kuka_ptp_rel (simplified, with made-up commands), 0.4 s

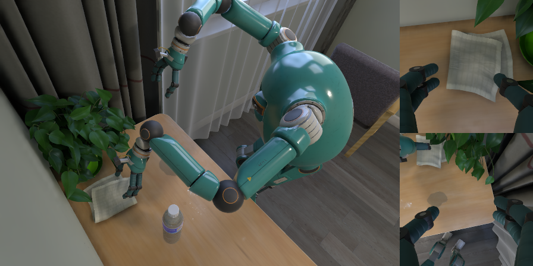R joints 135 39 -80 86 96 -75 134, 550 89 303, 34 25 -91, 58 -81 0, 80, tips 0 -49 145, 12 48 147, -12 47 147. L joints 69 61 -31 92 -140 96 -23, 634 391 101, 39 36 -85, 60 -80 -6, 80, tips 0 49 146, 12 -48 146, -12 -48 146. Torso joints 396. Camera 421 781 892, -3 -64 -77, -99 -8 11

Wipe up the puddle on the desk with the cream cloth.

R: GRIP(79.7)
L: PTP_REL {A1 0.13, A2 -0.56, A3 -0.45, A4 -1.12, A5 -0.37, A6 -0.46, A7 -0.08}
L: GRIP(78.8)
L: SET_thumb({thumb_x 0.0, thumb_y -2.6, thumb_z 0.0})
L: SET_index({index_x 0.0, index_y 2.4, index_z -0.1})
L: SET_middle({middle_x 0.0, middle_y 3.6, middle_z 0.1})
